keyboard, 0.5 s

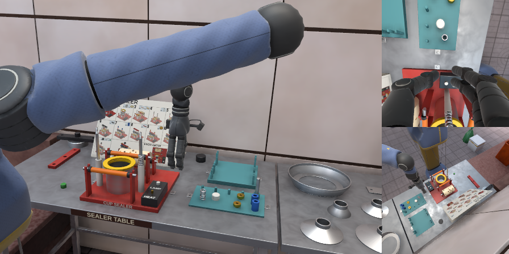R -25 506 1103, -1 100 -3, -22 -3 -97, 26, tips 0 -25 177, 15 24 178, -15 23 178. Base. Camera 659, 1 32 95, 100 -4 0

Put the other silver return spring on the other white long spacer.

> d86 f55 s10 i1
